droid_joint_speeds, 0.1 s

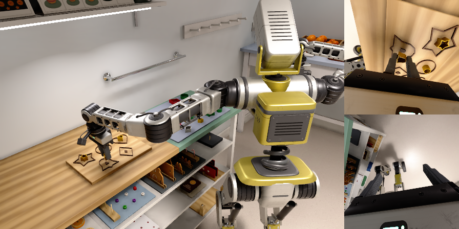R joints 113 61 -93 125 -71 98 -115, 336 -224 201, 0 0 -100, 0 -100 0, 110. L joints 96 136 -96 80 -87 89 78, 17 674 61, 9 -9 -99, 72 70 0, 26. Torso joints 350. Base. Camera -902 410 722, 88 -2 -47, -3 -100 -3

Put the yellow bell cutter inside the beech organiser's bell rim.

[0.00, 0.00, 0.00, 0.00, 0.00, 0.00, 0.00, 0.00, 0.05, -0.01, -0.13, -0.05, -0.01, -0.10, -0.05, 0.82, 0.000, 0.000, 0.000, 0.00]
